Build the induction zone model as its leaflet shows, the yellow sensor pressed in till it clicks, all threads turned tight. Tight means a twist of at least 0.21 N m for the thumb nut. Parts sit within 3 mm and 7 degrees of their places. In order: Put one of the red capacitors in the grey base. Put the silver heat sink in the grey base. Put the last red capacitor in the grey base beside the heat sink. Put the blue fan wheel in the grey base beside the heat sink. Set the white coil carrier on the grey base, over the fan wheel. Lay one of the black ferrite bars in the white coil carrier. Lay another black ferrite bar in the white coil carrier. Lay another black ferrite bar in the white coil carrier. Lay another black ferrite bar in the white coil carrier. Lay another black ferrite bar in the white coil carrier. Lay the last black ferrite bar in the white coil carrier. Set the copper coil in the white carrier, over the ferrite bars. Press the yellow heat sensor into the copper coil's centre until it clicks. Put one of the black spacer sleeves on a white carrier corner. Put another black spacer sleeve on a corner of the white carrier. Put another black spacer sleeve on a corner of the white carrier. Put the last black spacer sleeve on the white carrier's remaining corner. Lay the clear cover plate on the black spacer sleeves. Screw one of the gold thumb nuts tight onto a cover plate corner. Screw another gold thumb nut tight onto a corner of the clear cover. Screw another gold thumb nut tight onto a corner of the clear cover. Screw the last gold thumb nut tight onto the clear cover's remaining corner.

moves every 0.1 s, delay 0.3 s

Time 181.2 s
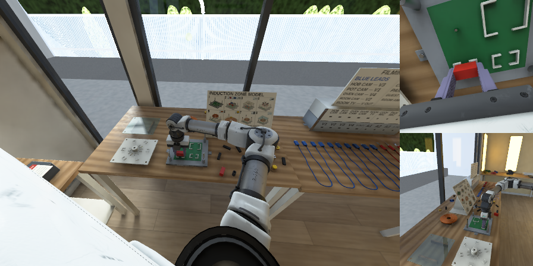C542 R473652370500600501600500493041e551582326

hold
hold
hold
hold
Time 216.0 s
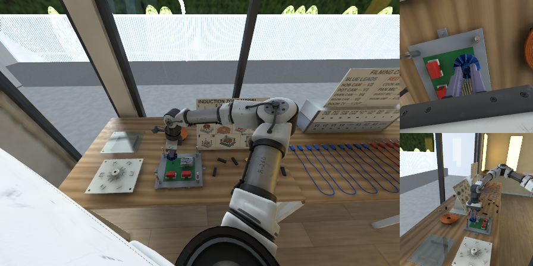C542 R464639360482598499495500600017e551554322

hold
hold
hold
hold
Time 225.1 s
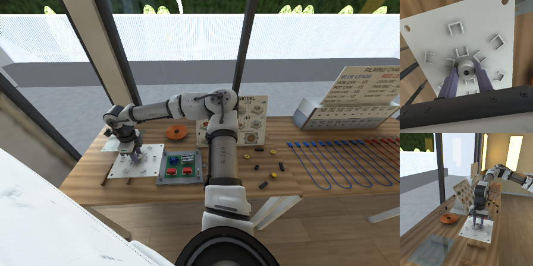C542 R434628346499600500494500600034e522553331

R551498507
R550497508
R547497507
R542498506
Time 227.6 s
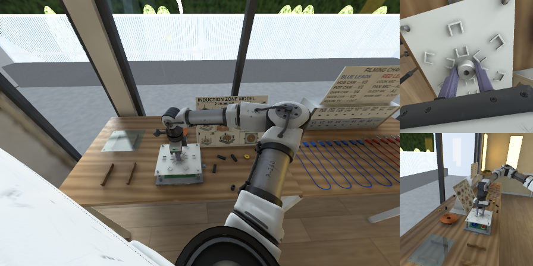C542 R475635352500600500494500600034e556555319

R500506500
R500513500
R500516500
R499515500
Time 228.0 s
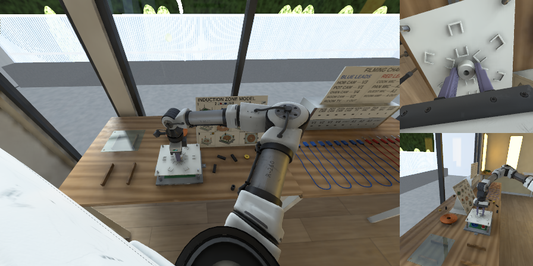C542 R475636353500600500494500600034e556556319

R500511500
R500506500500500500510
R500502500
hold
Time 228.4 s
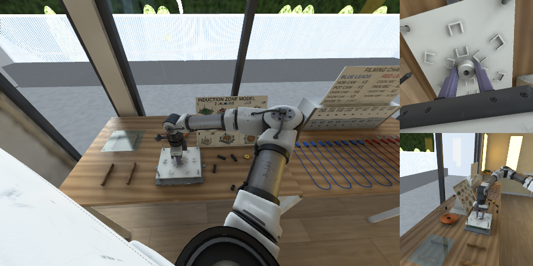C542 R475643353500600500494500600034e555559321

hold
hold
hold
R500499500
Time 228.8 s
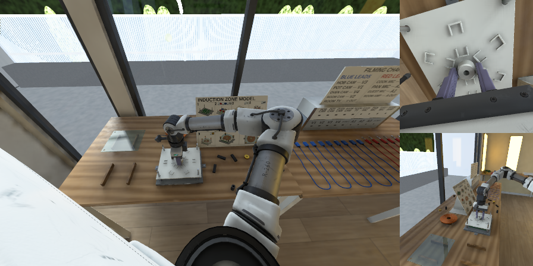C542 R475643353500600500494500600044e555560321

R500493500
R502486500500500500490
R512482503500502500500
R524482507500505500500
R536490510500508500500
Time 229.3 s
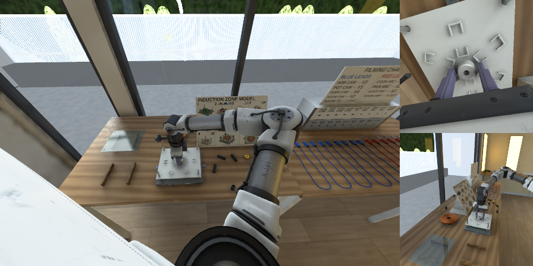C542 R475641353500600500494500600044e556558320

R544499512500509500500
R548504513500510500500
R549505513500510500500
R549505513500510500500
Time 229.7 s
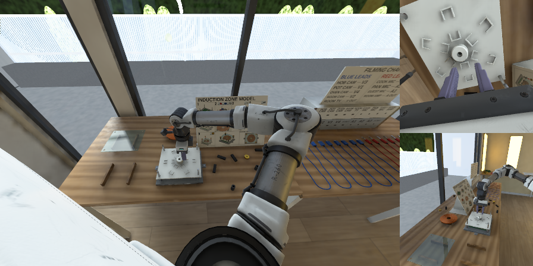C542 R487636356500600500503500600034e565556313

R548504513500511500500
R548504513500511500500
R548505513500510499500
R544506511500509499500
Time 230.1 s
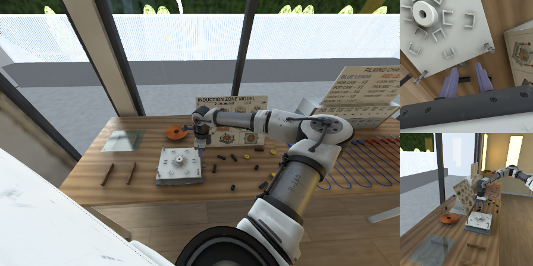C542 R508638362499600500518500598034e575557303

R538507510500509500500
R524511507500507500500
R511513503500504500500
R502509501500502499500
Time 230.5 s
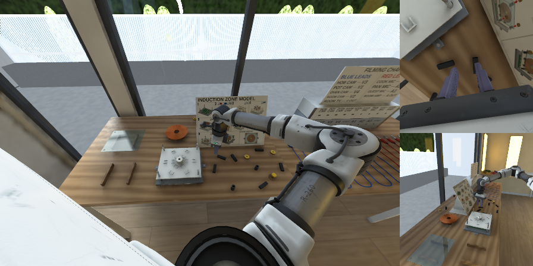C542 R527640367500600500532500595034e581559297

hold
R500500500
hold
R500501500
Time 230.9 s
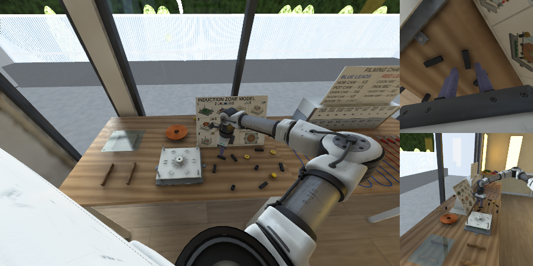C542 R532644368500600500538500593034e581561297

R500506500500501500500
R500513500500502500500
R500521500500503500500
R500525500501503500500
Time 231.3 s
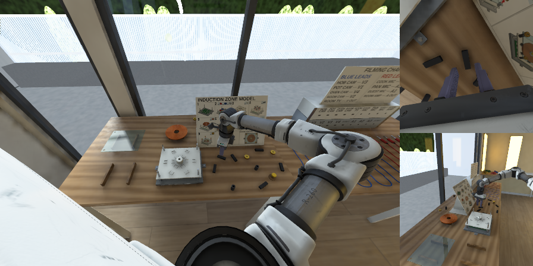C542 R532645368500600500538500592034e581561297

R501522499
R501516500500501500467
R500509500
hold
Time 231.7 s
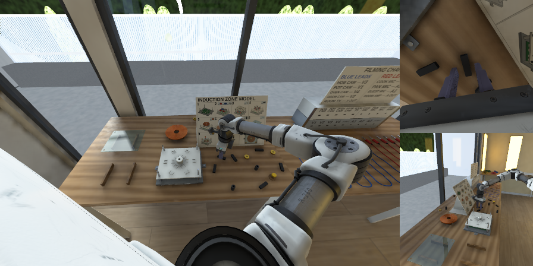C542 R532654368500600500541500591034e581566299

hold
hold
hold
hold
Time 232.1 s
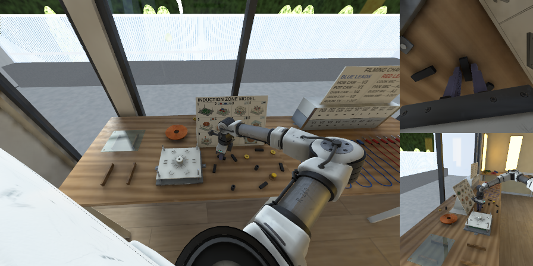C542 R532657368500600500542500591014e581567299

hold
R500492500
R499483499
R494471498500498500500
R487463495500496500500
R473465491500492500500
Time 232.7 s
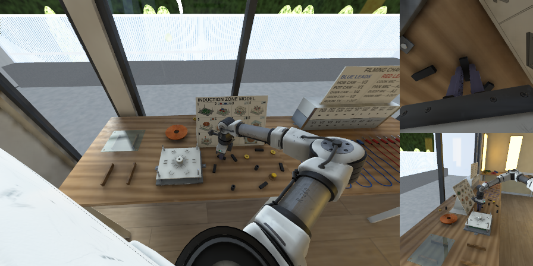C542 R532654368500600500542500591014e581565299

R461474487500487500500
R453484485499484500500
R451491484499484500500
R449494483500484501500
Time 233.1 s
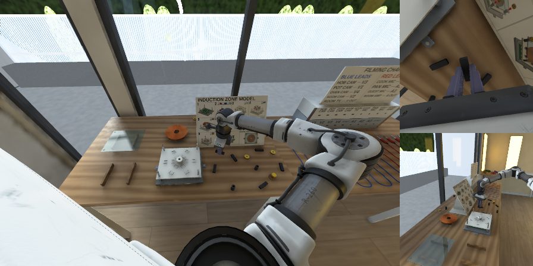C542 R524641365500600501534499594014e579557299

R450495483500484501500
R453498485500485500500
R460504487500487500500
R476511492500492501500
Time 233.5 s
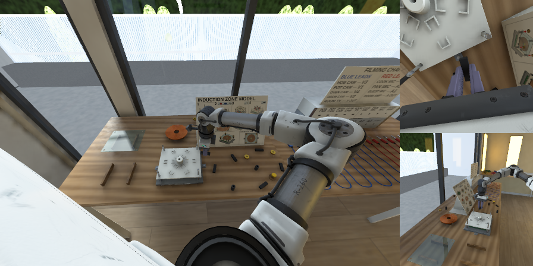C542 R503636358500600500510500599014e571556307

R491515497500496501500
R498511499
R500504500500500500500
R500500500
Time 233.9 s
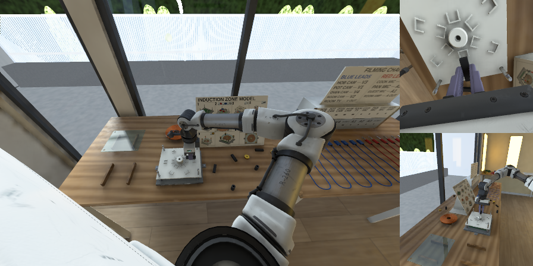C542 R489639353500600500494500600014e566558313

hold
hold
R500501500
R500503500
R500504500
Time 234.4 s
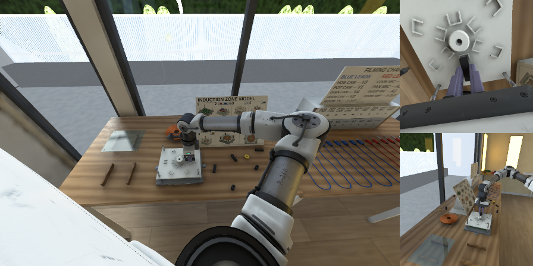C542 R489641353500600500494500600014e565558313

R500504500
R500504500
R500504500
R500504500
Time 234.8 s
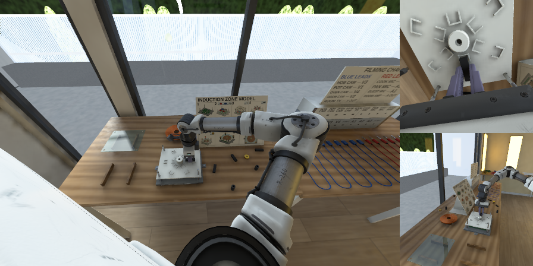C542 R489643353500600500494500600014e565559313

R500504500
hold
R500500500
hold
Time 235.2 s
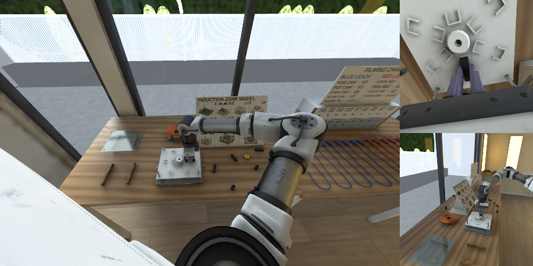C542 R489644353500600500494500600014e565560314

hold
hold
hold
hold
R500500500500500500510
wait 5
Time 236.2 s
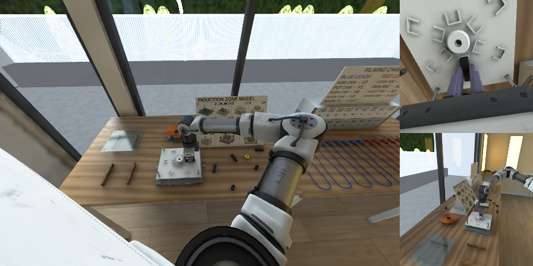C542 R489644353500600500494500600021e565560314

R500498500
R500490500
R505483499500499500509
R518480495500497500500
R533483490500495500500
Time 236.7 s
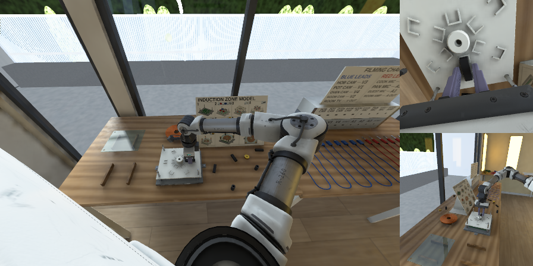C542 R489642353500600500494500600024e565559313

R544492486500493500500
R550502484500492500500
R552506484499491500500
R553506484499491500500
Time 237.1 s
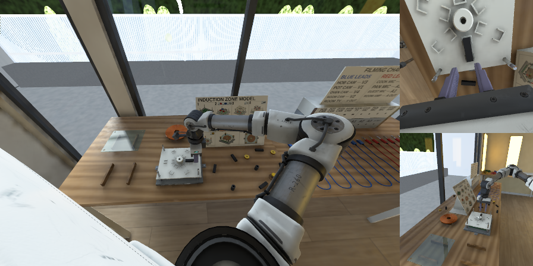C542 R501636350500600501487499599033e575555303

R553505484500491500500
R552505484500491500500
R552506484500491500500
R553506484500491500500
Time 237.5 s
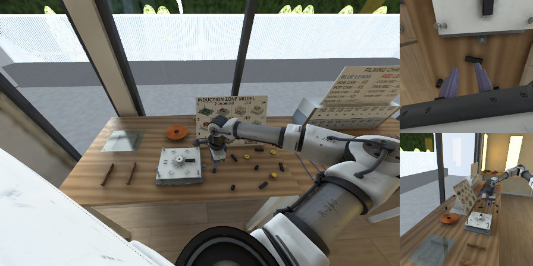C542 R524638343500600501474499596033e588556283

R553506484499491500500
R553505484499492499500
R552506484500492499500
R551506484500491500500
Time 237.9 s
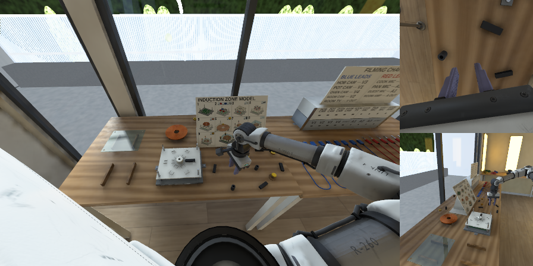C542 R547641336499600500461499592033e595558264

R548505485500492500500
R543504487500493500500
R532503491500494500500
R521502494
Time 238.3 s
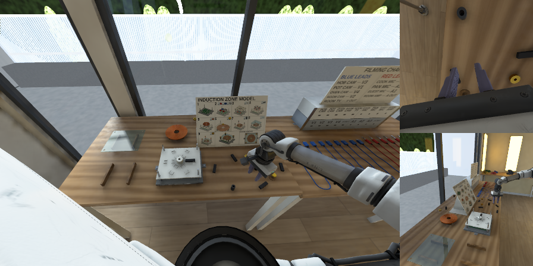C542 R569643330499600500450500587033e598560248

R510501497500499499500
hold
hold
R500506501
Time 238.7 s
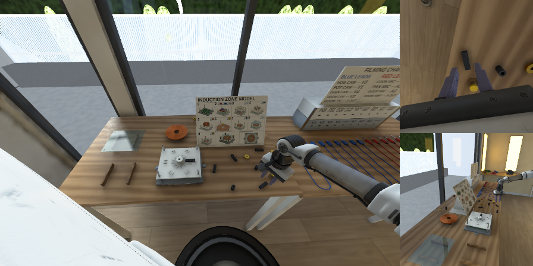C542 R579644327500600500445500584033e598561242

R500513501500501500500
R500521501500502500500
R500526501500502500500
R500523501
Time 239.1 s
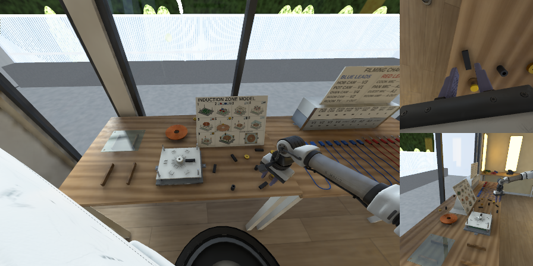C542 R579647327500600500446500584033e598563243

R500516500500500500467
R500508500500500500500
R500503500
hold
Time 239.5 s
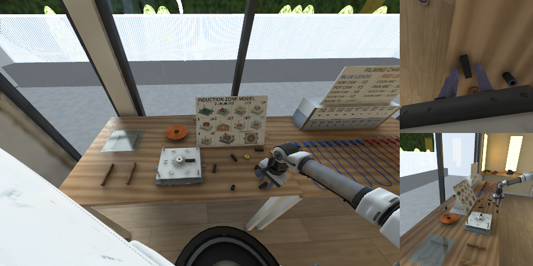C542 R579656327500600500447500585033e599568244

hold
hold
hold
hold
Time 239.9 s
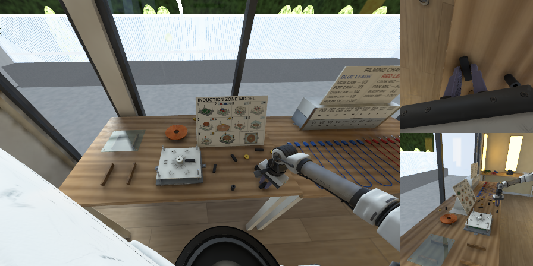C542 R579657327500600500447500585014e599568245

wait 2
R499493500
R495486502
R482485507500497500500
R468488512500495500500
R458489516500493500500
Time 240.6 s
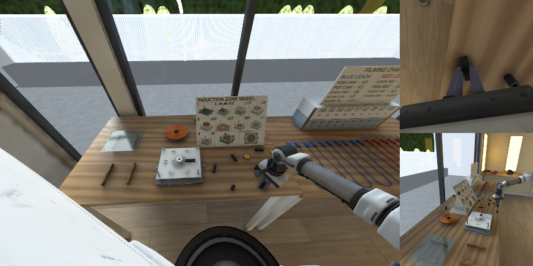C542 R578654327500600500447500585014e599566245

R454489518500492500500
R452489519500492500500
R452489519500492500500
R453489518500492500500
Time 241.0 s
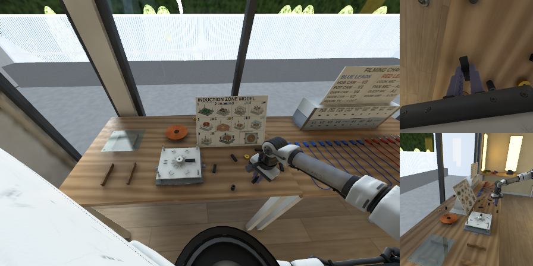C542 R564649332500600500440500580014e598564255

R453488519500492500500
R453488519500493501500
R452489519500493501500
R452489519500492500500
